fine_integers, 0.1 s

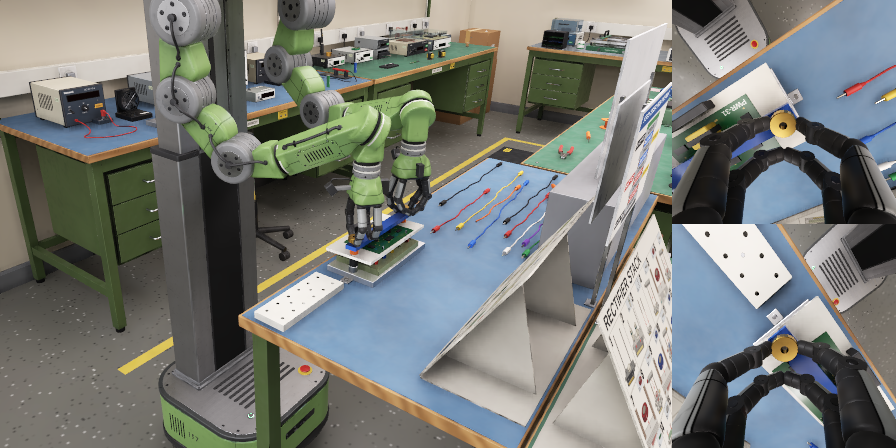R 443 -47 903, 0 0 -100, -79 62 1, 22, tips 18 -18 146, 18 20 146, -18 5 141, -18 -5 141. L 448 151 903, 0 0 -100, 53 85 0, 22, tips 19 18 145, 18 -21 146, -18 -4 141, -18 6 141. Base. Camera 1042 -1012 1472, -52 74 -43, 81 58 3
44311,-4662,90350,13736,-28231,-94,2224,1819,-1809,14583,1842,2015,14605,-1842,482,14125,-1842,-527,14123,44817,15117,90344,8660,30196,18,2233,1862,1778,14546,1842,-2055,14576,-1842,-450,14100,-1842,557,14095,0,0,0

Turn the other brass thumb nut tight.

44893,-5443,90384,5962,-30831,-103,729,1827,747,13380,1842,-1755,12657,-1842,-1560,12945,-1842,1529,12938,43998,14444,90386,16184,26930,9,787,1860,-838,13272,1842,1675,12662,-1842,1583,12836,-1842,-1551,12852,-4,2,2
